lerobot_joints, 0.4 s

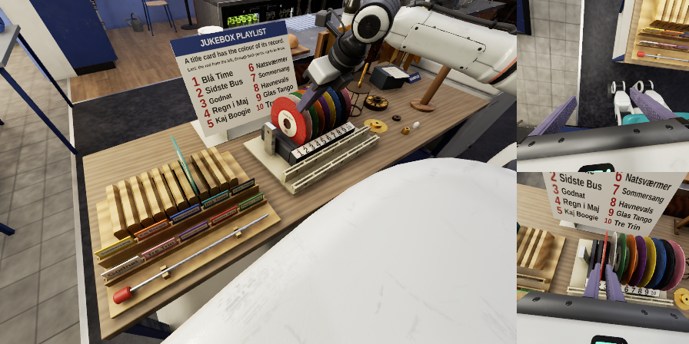R joints 94 96 -84 113 82 -73 23, 450 -495 980, 47 -5 -88, -10 -100 0, 13. L joints 123 73 -86 134 -58 108 -107, 270 280 1062, 0 0 -100, 12 -99 0, 128. Torso joints 336. Base. Head -41 49. Camera 129 -51 1302, 50 -43 -75, -65 -76 0
{"right_j1.pos": 93.5, "right_j2.pos": 95.7, "right_j3.pos": -84.2, "right_j4.pos": 112.5, "right_j5.pos": 82.2, "right_j6.pos": -72.6, "right_j7.pos": 23.5, "right_grip.pos": 10, "left_j1.pos": 122.6, "left_j2.pos": 73.0, "left_j3.pos": -86.3, "left_j4.pos": 134.0, "left_j5.pos": -57.8, "left_j6.pos": 107.6, "left_j7.pos": -106.8, "left_grip.pos": 100, "t1.pos": 335.8, "forward.pos": 0.0, "left.pos": 0.0, "turn_left.pos": 0.0, "pan.pos": -40.6, "tilt.pos": 48.6}

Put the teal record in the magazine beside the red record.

{"right_j1.pos": 96.8, "right_j2.pos": 92.3, "right_j3.pos": -80.5, "right_j4.pos": 120.2, "right_j5.pos": 82.5, "right_j6.pos": -80.9, "right_j7.pos": 34.2, "right_grip.pos": 12, "left_j1.pos": 122.7, "left_j2.pos": 72.9, "left_j3.pos": -86.2, "left_j4.pos": 133.8, "left_j5.pos": -57.6, "left_j6.pos": 107.7, "left_j7.pos": -106.8, "left_grip.pos": 100, "t1.pos": 334.3, "forward.pos": 0.0, "left.pos": 0.0, "turn_left.pos": 0.0, "pan.pos": -40.6, "tilt.pos": 48.5}
